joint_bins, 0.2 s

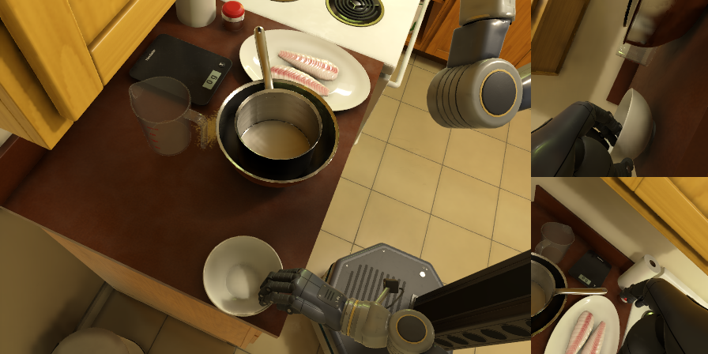R joints -39 94 55 95 -67 -102 -47, 525 -220 355, 0 0 -100, 100 0 0, 96, tips 15 -12 123, 21 106 124, 4 106 125, -13 107 122, -28 104 102. L joints 97 65 -137 120 -42 -40 71, 440 286 57, 56 29 -77, -81 37 -45, 23, tips 15 -29 123, 21 -67 125, 4 -68 125, -12 -68 122, -27 -70 109. Torso joints 676. Camera 470 445 802, 10 -45 -89, -92 -39 9

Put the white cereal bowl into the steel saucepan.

128 128 128 128 128 128 128 255 128 128 128 128 128 128 128 128 128 128 128 128 128 128 128 126 121 127 120 123 130 130 28 129 118 125 128 134 127 128 131 127 128 130 128 128 130 128 128
